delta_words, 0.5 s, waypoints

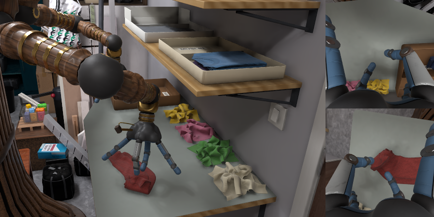R -66 673 948, -10 92 -38, 24 39 89, 52, tips 0 -36 179, 146 0 157, 0 36 179, -144 0 160. L -236 609 1521, 0 100 -1, -84 0 54, 44, tips 0 31 179, 145 0 159, 0 -32 179, -146 0 157. Camera 1552, 1 41 91, 100 -3 0

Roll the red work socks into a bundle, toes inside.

R left 8 near 24 tipaway 32 ccw 1 tipright 7 open 1t500501500i500500500m500500500r497500497 L near 1 tipaway 0i502500498m500500500r499500500
